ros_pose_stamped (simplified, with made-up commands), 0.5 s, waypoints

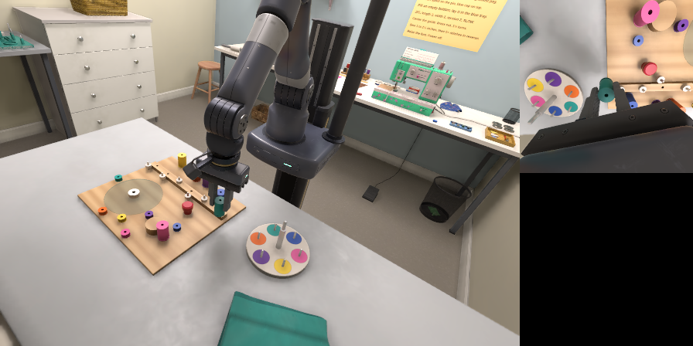R 506 65 97, 0 -1 -100, 17 -99 1, 27. Base. Camera 889 354 546, -72 -37 -58, -54 83 14
pose: {position: {x: 0.5056, y: 0.0645, z: 0.0973}, orientation: {x: 0.996, y: 0.085, z: -0.002, w: 0.003}}
gripper: {position: 0.0267}
base: {forward: 0.0000, left: 0.0000, turn_left: 0.000}

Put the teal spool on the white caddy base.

pose: {position: {x: 0.4288, y: 0.1695, z: 0.0943}, orientation: {x: 0.975, y: 0.221, z: -0.003, w: 0.002}}
gripper: {position: 0.0225}
base: {forward: -0.0002, left: 0.0002, turn_left: 0.000}
